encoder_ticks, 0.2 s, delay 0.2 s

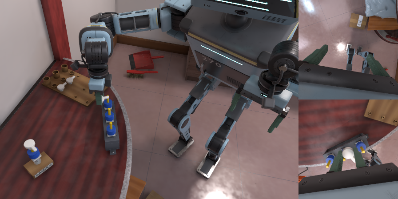R joints 110 50 -64 103 81 -105 101, 544 -283 156, 0 -1 -100, -79 -62 1, 30. L joints 151 53 -83 131 116 -99 81, 380 206 297, 0 0 -100, 0 -100 0, 110. Torso joints 210. Base. Camera 961 229 805, -59 -40 -70, -63 77 9
3304,2613,1319,3220,2964,858,3202,30,3762,2649,1102,3539,3372,920,2971,110,210,0,0,2048

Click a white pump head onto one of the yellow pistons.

3385,2457,1240,3111,2971,877,3385,18,3763,2648,1103,3538,3373,919,2972,110,209,0,0,2048
